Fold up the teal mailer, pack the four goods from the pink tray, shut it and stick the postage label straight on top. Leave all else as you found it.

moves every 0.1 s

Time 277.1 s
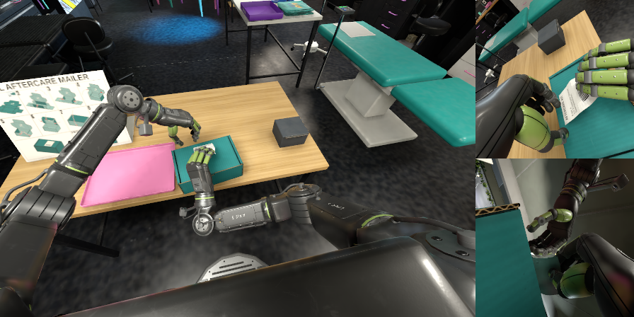C555 R476622342524511596452415522000t517552618i520559625m504558625r488554622l473556609e548611294 L461616355502600500411502455033t515477624i521429625m504429625r487428622l473426609e405586280 E489554

R502506495498500500500t503521487i499474487m501488493 L534509515
R501502497 L519519507501501500500
R501500499 L507520501
L501510499
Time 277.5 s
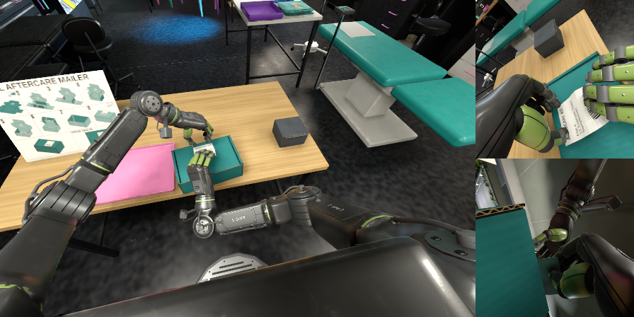C555 R476623341524513596452416523000t518552619i522558625m504558625r488554622l473556609e549612293 L468623358503600501410503457033t515477624i521429625m504429625r487428622l473426609e412588284 E489554

hold
hold
hold
hold
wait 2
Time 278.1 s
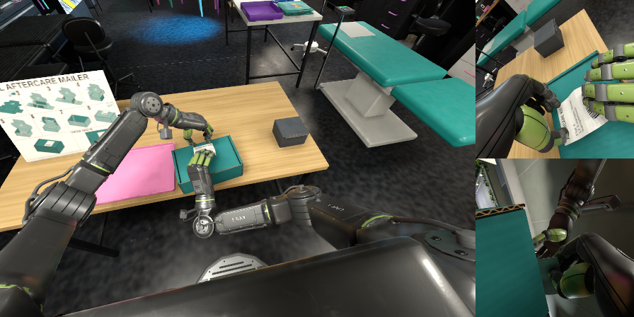C555 R476623342524513596452416523000t518552619i522558625m504558625r488554622l473556609e549612293 L468623358503600502410503457033t515477624i521429625m504429625r487428622l473426609e412589284 E489554

hold
L501506499
L501512499
L501514499
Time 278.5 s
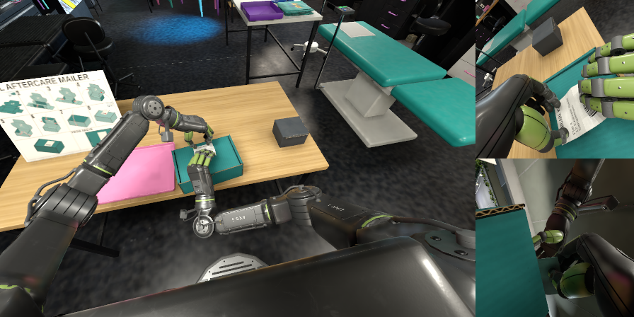C555 R476623342524513596452416523000t518552619i522558625m504558625r488554622l473556609e549612293 L468627358503600502410503457033t515477624i521429625m504429625r487428622l473426609e413590283 E489554

L501512499
L501511498
L501510498
L501506498
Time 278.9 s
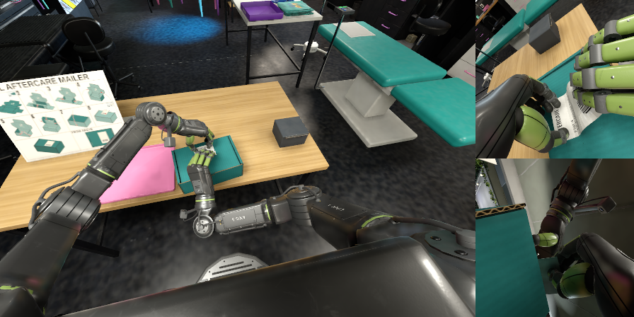C555 R476623342524513596452416523000t518551619i522558625m504558625r488554622l473556609e549612294 L468631358503600502410504457034t515478624i521429625m504429625r487428622l473426609e413592282 E489554

L501503499500500500500
R501498499
hold
Rt502516491i498480491m501491495
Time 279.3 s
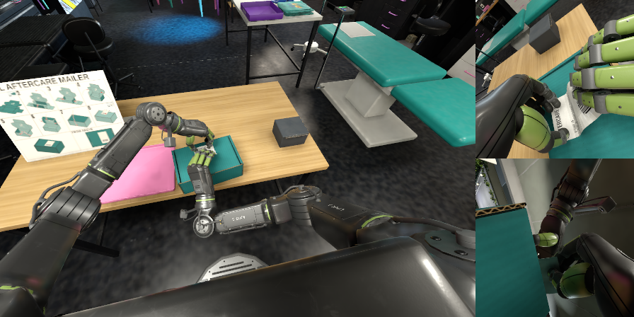C555 R476623342524513596452416523000t518551619i522558625m504558625r488554622l473556609e549612294 L468631358503600502410504457034t515478624i521429625m504429625r487428622l473426609e414592282 E489554

Rt500506498i499493498m500497499 Lt499499500
Rt499499500i499501500m500501500r500501500l500501500
Rt498497500i498503500m499503500r500504500l500504500
Rt499495500i499504499m500505499r500506500l500506500 Lm500500501
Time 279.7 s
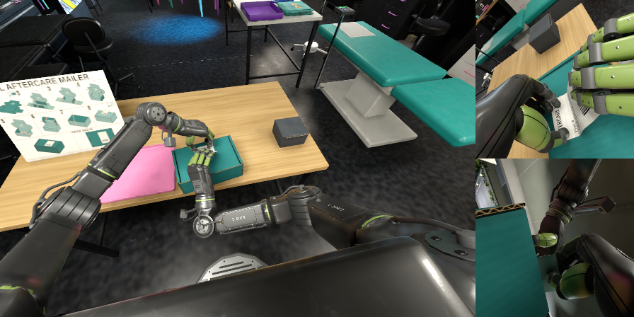C555 R476623342524513596452416523000t519548620i523561625m504561625r488557622l473559609e549612294 L468631358503600502410503457034t515478624i521429625m504429625r487428622l473426609e414592283 E489554

Rt497484503i499509500m500508500r500509500l499511500 Lt499499500
Rt496479504i499505500m500505500r500509500l500508500
Rt495476504l500506500 Lt499499500m500500499
Rt496481503i499499500
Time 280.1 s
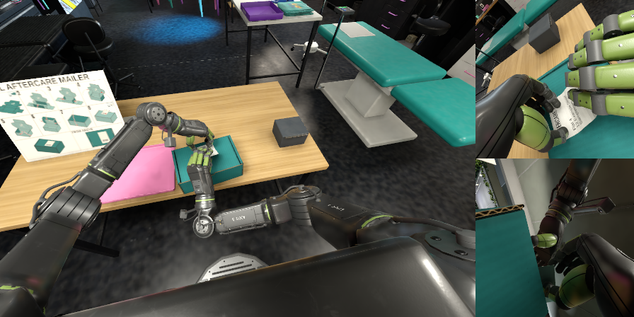C555 R476623342524512596452416523026t515526623i522567625m504566625r488566622l473568609e549612294 L468631358503600502410503457032t515476624i521429625m504429625r487428622l473426609e414592283 E489554

Rt497487501 Lt499500501
Rt498493501 Lt499501501
Rt499497500
Rt499500500 Lt499502500
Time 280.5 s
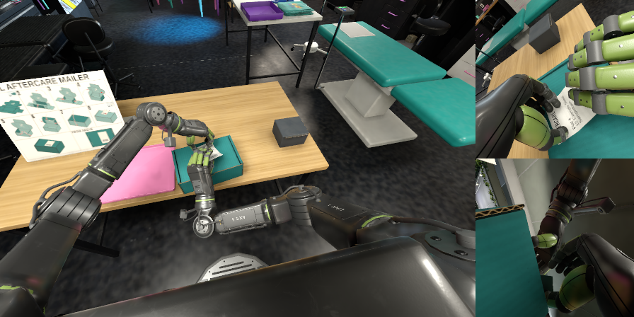C555 R476623342524513596452416523034t514518624i521566625m504566625r488567622l473569609e549612294 L468631358503600502410503457031t515475625i521429625m504429625r487428622l473426609e414592283 E489554

Rt499503500 Lt499503500
Rt499505500
Rt500505500 Lt499503500
Rt500505500
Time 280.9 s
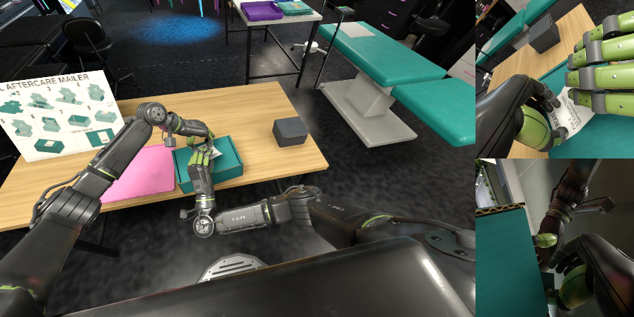C555 R476623342524513596452416523029t514523624i521566625m504566625r488567622l473569609e549612294 L468631358503600502410503457032t515476624i521429625m504429625r487428622l473426609e414592283 E489554

Rt501505500 Lt499503500
L500500498t499503501
Rt501504500 L500496498t499504501
R498499498500502500500t502503500 L499494499
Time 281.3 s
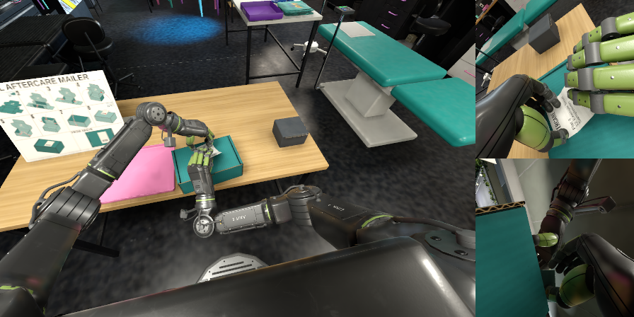C555 R476623342525512596452416523025t514527625i521566625m504566625r488567622l473569609e549612294 L468630358503600502410503457035t514479625i521429625m504429625r487428622l473426609e413592282 E489554

R496499497500505500500 L500495499t501501500
R494499496500507500500t502502500e483505489 Lt501498499
R494499496500508500500e482506486
R495499496500508500500e481505486
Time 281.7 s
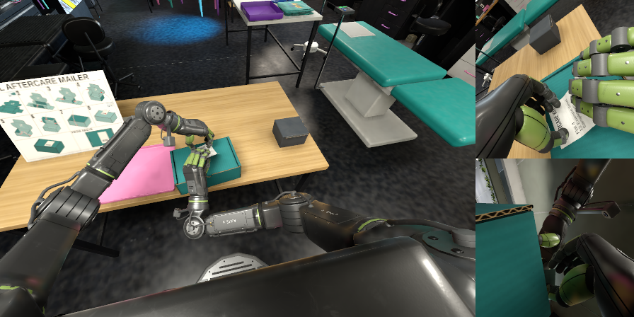C555 R474623341535512593454416528024t515528625i521566625m504566625r488567622l473569609e543614290 L468630358503600502410504457034t515478624i521429625m504429625r487428622l473426609e413591282 E489554

R495499497500508500500e481503487
R496499497500506500500e485502490
hold
hold
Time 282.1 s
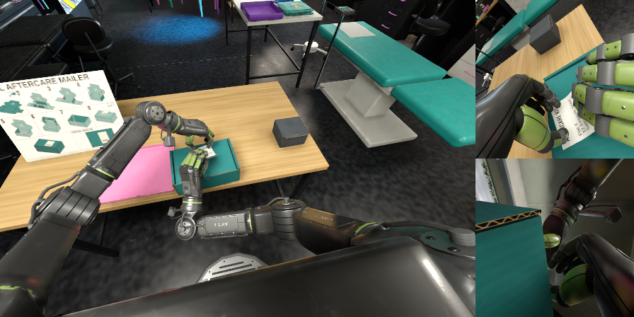C555 R473623340541512590456416532024t515528625i521566625m504566625r488567622l473569609e537615286 L468630358503600502410504457034t515478624i521429625m504429625r487428622l473426609e413591282 E489554

Rt501500499
hold
Rt500499500
L495496498
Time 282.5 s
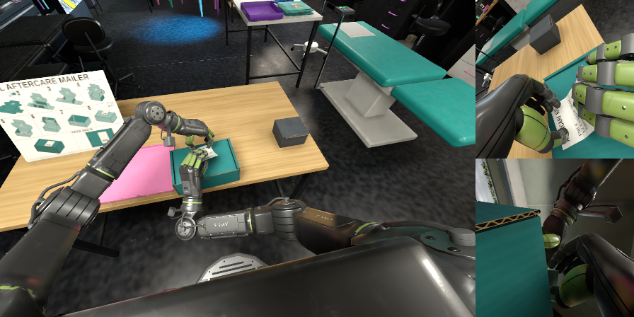C555 R473623340541513590456416532024t516528624i521566625m504566625r488567622l473569609e537615286 L468630358503600502410504457034t515478624i521429625m504429625r487428622l473426609e413591282 E489554

L486492495500501500500
L477492492500502500500
L472494490500503500500
L470497489500504500500
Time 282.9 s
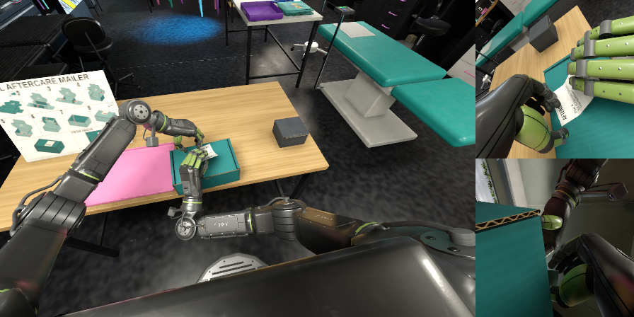C555 R473623340541512590456416531024t515528624i521566625m504566625r488567622l473569609e537615286 L458627354503600502408504460034t515478624i521429625m504429625r487428622l473426609e408591279 E489554

L469498489500504500500e482495489
L475501491500503500500e485495491
L484504494e492499494
L493508496
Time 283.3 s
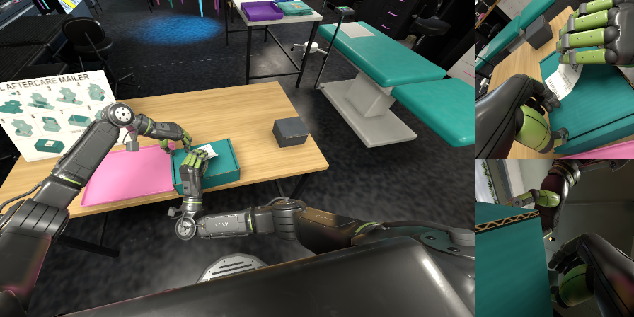C555 R473623340541512590456416531024t515528624i521566625m504566625r488567622l473569609e538615286 L448629351504600502407504463034t515478624i521429625m504429625r487428622l473426609e402589275 E489554

L498511498
R502498500498497503500 L501509499500501501500
R503497500494492507500
R505497500491489509500
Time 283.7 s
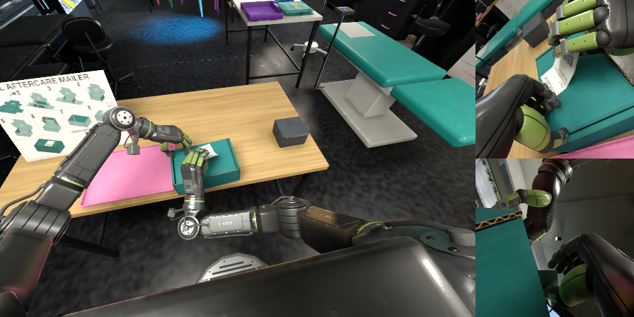C555 R473623340533520592459415533024t515528624i521566625m504566625r488567622l473569609e541615287 L448631351503600502407504464034t515478624i521429625m504429625r487428622l473426609e402590274 E489554

R505497500491487509500
R504497500491487510500
R504497500491488510500 Lt500500501
R504497500491488510500 Lt500497500i500501500
